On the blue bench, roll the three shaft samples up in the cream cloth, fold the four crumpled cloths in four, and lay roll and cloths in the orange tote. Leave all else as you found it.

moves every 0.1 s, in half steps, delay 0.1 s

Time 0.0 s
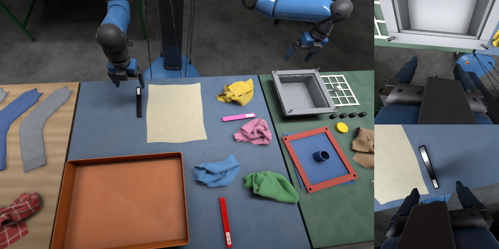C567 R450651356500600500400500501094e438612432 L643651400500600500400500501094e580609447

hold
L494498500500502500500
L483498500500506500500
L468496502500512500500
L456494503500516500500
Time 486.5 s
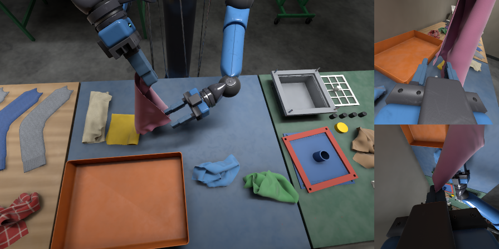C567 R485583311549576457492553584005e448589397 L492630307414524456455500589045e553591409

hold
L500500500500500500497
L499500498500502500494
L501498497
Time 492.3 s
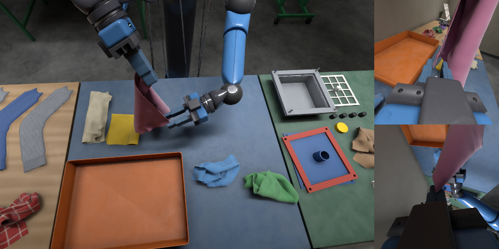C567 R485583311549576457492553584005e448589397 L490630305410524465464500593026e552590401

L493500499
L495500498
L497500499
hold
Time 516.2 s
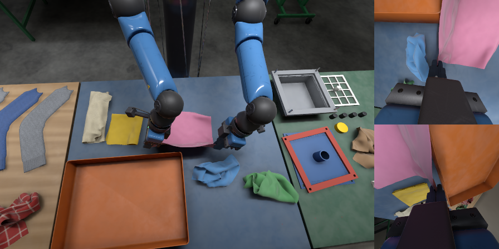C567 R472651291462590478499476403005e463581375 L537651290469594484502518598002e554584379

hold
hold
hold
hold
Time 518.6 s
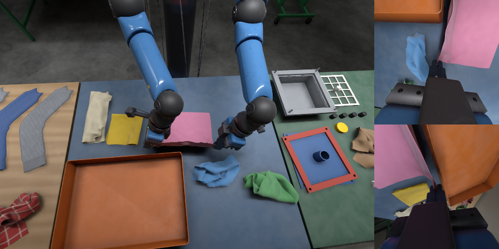C567 R472651291462590478499475403005e463581375 L537651290469594484502518598002e554584379

hold
hold
hold
hold
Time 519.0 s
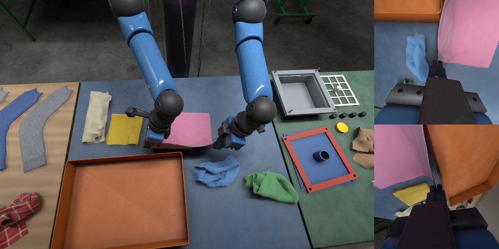C567 R472651291462590478499476403005e463581375 L537651290469594484502518598002e554584379

hold
hold
hold
hold
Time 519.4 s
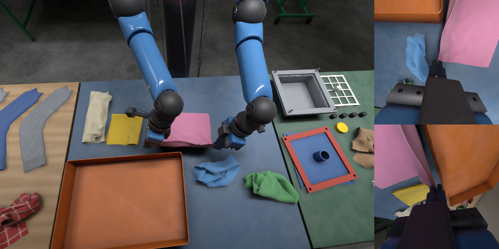C567 R472651291462590478499476403005e463581375 L537651290469594484502518598002e554584379

hold
hold
hold
hold
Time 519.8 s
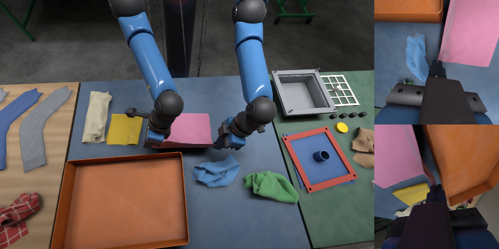C567 R472651291462590478499476403005e463580375 L537651290469594484502518598002e554584379

hold
hold
hold
hold
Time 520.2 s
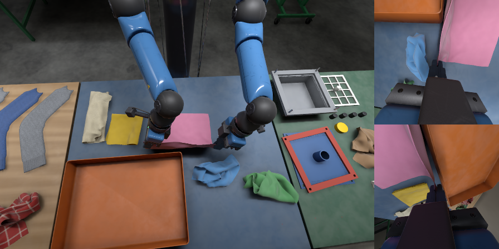C567 R472651291462590478499475403002e463581375 L537651290469594484502518598002e554584379

hold
hold
hold
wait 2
R500498506 L500498506
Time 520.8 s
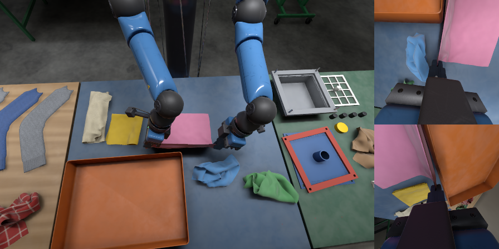C567 R472651291462590478499475403002e463581375 L537651290469594484502518598002e554584379

R500496515498500501500 L501496513498500501500
R499494524496500500500 L500494522494500500500
R499492529494500500500 L499492530492500501500
R498492538492500501500 L499492539489500500500
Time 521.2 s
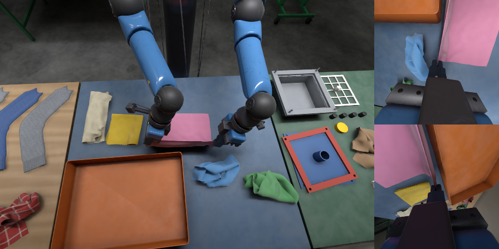C567 R472650295462589475499473404002e461584381 L537650294469593480502522598002e554587386

R498492544489500500500 L498492544487500499500
R498496544487502501500 L499496546485500500500
R500502543487500501500 L499502546484500502500
R499508541485500500500 L500510543483500500500
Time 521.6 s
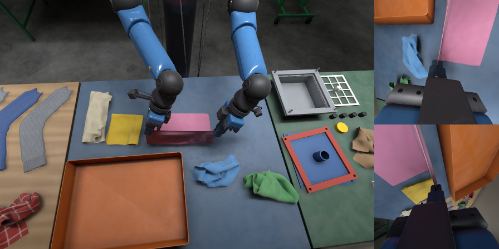C567 R472649304462587469499465406002e458587390 L536649303469591471501531595002e553590397

R499514541485500500500 L499514541480500499500
R499516541485500500500 L499514541481500501500
R499516539486500501500 L499516541481500501500
R500522537487500501500 L499520539481500501500
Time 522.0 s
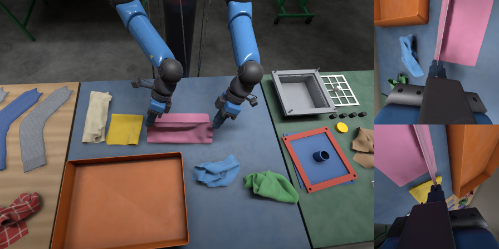C567 R472652313462583459499455411002e453590402 L536652312468586459501544590002e553591414

R499526535487500499500 L500526537483500500500
R499528535487500499500 L501528534483500500500
R499530535487500501500 L499528535482500499500
R498530533487500501500 L498530533483500500500
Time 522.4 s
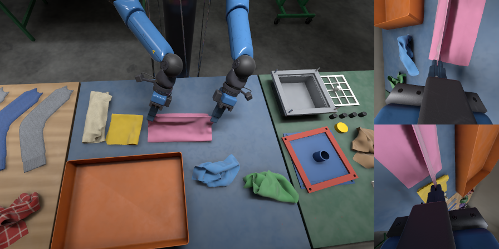C567 R472658321462578450499445416002e447591412 L536658321469579447501556583002e553590429

R499530530487500501500 L498532533483500500500
R500532528489500500500 L499532530483500500500
R498536527491500499500 L499534529485500500500
R498532522491500499500 L501532523487500501500
